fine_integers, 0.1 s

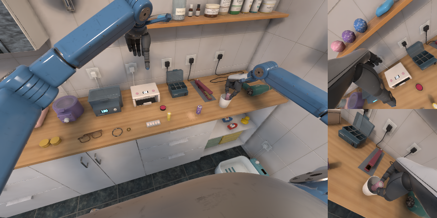R 700 -671 103, -1 0 -100, 100 1 -1, 9, tips 21 46 176, 22 88 178, 10 63 89, -14 61 79, -31 59 72. L 825 -119 374, 0 0 -100, -100 0 0, 136, tips 22 15 175, 30 -149 177, 6 -149 178, -18 -150 173, -40 -147 146. Camera 137 -28 692, 67 -19 -72, -28 -96 0
69997,-67124,10254,-22122,-22254,150,855,2143,4592,17648,2169,8810,17823,956,6345,8915,-1415,6137,7941,-3120,5925,7209,82539,-11863,37356,22217,-22204,-49,13630,2150,1549,17529,2990,-14855,17694,570,-14910,17789,-1772,-14986,17264,-3982,-14713,14580

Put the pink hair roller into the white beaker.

69985,-67112,10057,-22143,-22265,143,0,2235,5842,17334,2325,7609,17499,949,6347,8906,-1434,6176,7910,-3040,5857,7299,82519,-11844,37372,22213,-22201,-24,13630,2150,1549,17529,2990,-14855,17694,570,-14910,17789,-1772,-14986,17264,-3982,-14713,14580
